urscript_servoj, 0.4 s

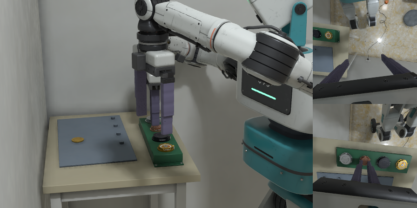R joints -43 80 62 134 -82 109 -125, 267 -392 863, 0 0 -100, 30 95 0, 18. L joints 117 6 -88 73 -65 102 -109, 440 -16 1013, 0 0 -100, 0 100 0, 128. Torso joints 233. Base. Camera 902 1015 1414, -39 -87 -31, -91 42 -1
servoj([-0.7438, 1.3891, 1.0807, 2.3453, -1.4280, 1.8997, -2.1813]) # right
rq_move(219) # right
servoj([2.0456, 0.1020, -1.5294, 1.2739, -1.1373, 1.7845, -1.9104]) # left
rq_move(0) # left
set_torso([0.233])
set_base([0.000, 0.000, 0.0000])

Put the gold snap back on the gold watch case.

servoj([-0.7587, 1.5894, 0.9843, 2.0897, -1.4462, 1.7583, -2.2315]) # right
rq_move(163) # right
servoj([2.0445, 0.1026, -1.5299, 1.2759, -1.1380, 1.7831, -1.9099]) # left
set_base([0.000, 0.000, -0.0005])
